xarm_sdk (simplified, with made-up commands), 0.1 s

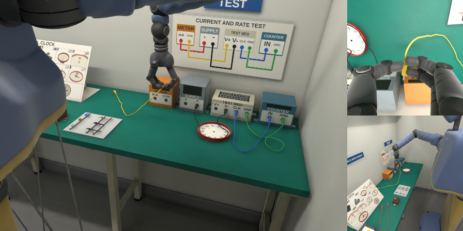R 680 -343 160, 5 -6 -100, 23 97 -4, 4, tips 0 -15 158, 15 9 159, -15 12 159. Base. Camera -487 -603 660, 87 15 -47, 19 -98 4
arm.set_servo_cartesian([680.3, -342.8, 160.2, -177.5, 3.3, 167.1])
arm.set_gripper_position(20)
arm.move_thumb(0.0, -15.5, 157.9)
arm.move_index(15.2, 8.7, 159.0)
arm.move_middle(-15.2, 12.5, 159.3)
base.move(0.0, 0.0, 0.0)

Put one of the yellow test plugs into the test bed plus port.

arm.set_servo_cartesian([666.0, -405.8, 154.6, -176.0, 3.3, 169.2])
arm.set_gripper_position(0)
arm.move_thumb(0.0, 3.6, 145.2)
arm.move_index(15.2, -7.1, 149.7)
arm.move_middle(-15.2, -4.2, 150.0)
base.move(0.1, 0.0, 0.0)
